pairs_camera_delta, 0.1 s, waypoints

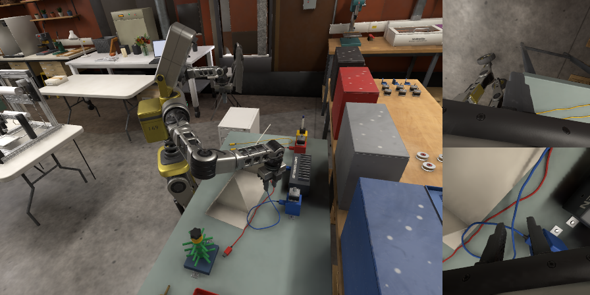R 213 169 1026, 6 77 64, 88 -35 34, 33. L 26 -312 1591, 11 81 57, 94 11 -33, 0. Base. Camera 1719, -10 -81 -57

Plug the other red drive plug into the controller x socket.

R: position x=-47 y=+34 z=-55 rotation rx=+0.6 ry=+13.0 rz=+8.8 | L: position x=+0 y=+1 z=-1 rotation rx=-0.5 ry=+0.0 rz=+0.1 | base forward=+0 left=+0 turn_left=+0.0
